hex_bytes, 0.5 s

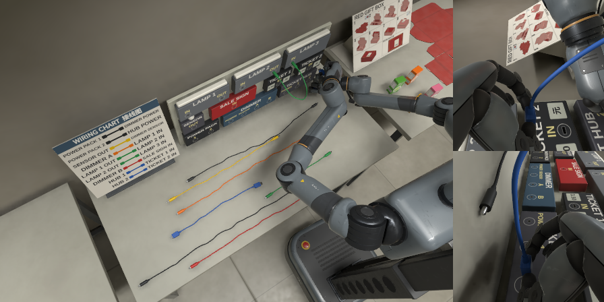R 414 1228 935, -49 57 66, -87 -23 -44, 5, tips 16 30 107, 25 59 109, 6 45 63, -14 44 56. L 405 1060 878, -37 59 71, -78 21 -59, 5, tips 17 -30 108, 25 -58 109, 6 -45 63, -14 -44 56. Base. Camera 1279, 0 90 43, 100 0 0

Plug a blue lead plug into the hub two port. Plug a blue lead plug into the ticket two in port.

7D080188B800800800FFF800800800800800800800800800800800800800800800800800800FFF800800800800800800800800800800800800800800800
